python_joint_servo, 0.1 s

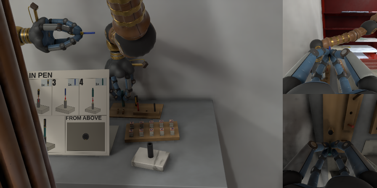R joints 2 35 -39 54 20 -81 -111, 742 -44 61, 4 0 -100, -76 65 -2, 16, tips 0 -17 179, 18 0 179, 0 19 179, -17 0 179. L joints 67 27 -79 87 116 -73 47, 642 74 366, 10 -100 0, -70 -7 71, 5, tips 0 12 179, 14 -1 179, 0 -13 179, -11 -1 179. Torso joints 648. Base. Camera -423 -435 674, 86 23 -45, 22 -97 -7
right.servo_j([0.036, 0.610, -0.673, 0.936, 0.354, -1.406, -1.941])
right.gripper.move(0.016)
right.move_thumb(0.000, -0.017, 0.179)
right.move_index(0.018, 0.000, 0.179)
right.move_middle(0.000, 0.019, 0.179)
right.move_ring(-0.017, 0.000, 0.179)
left.servo_j([1.165, 0.475, -1.375, 1.511, 2.026, -1.271, 0.821])
left.gripper.move(0.005)
left.move_thumb(0.000, 0.012, 0.179)
left.move_index(0.014, -0.001, 0.179)
left.move_middle(0.000, -0.013, 0.179)
left.move_ring(-0.011, -0.001, 0.179)
torso.move(0.648)
base.move(0.000, 0.000, 0.000)

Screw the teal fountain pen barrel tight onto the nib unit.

right.servo_j([0.036, 0.611, -0.674, 0.934, 0.355, -1.407, -1.945])
right.gripper.move(0.000)
right.move_thumb(0.000, -0.012, 0.179)
right.move_index(0.012, 0.000, 0.179)
right.move_middle(0.000, 0.014, 0.179)
right.move_ring(-0.012, 0.000, 0.179)
left.servo_j([1.165, 0.474, -1.375, 1.510, 2.029, -1.272, 0.827])
left.gripper.move(0.000)
left.move_thumb(0.000, 0.000, 0.172)
left.move_index(-0.003, 0.000, 0.169)
left.move_middle(0.000, 0.003, 0.170)
left.move_ring(0.005, 0.000, 0.169)
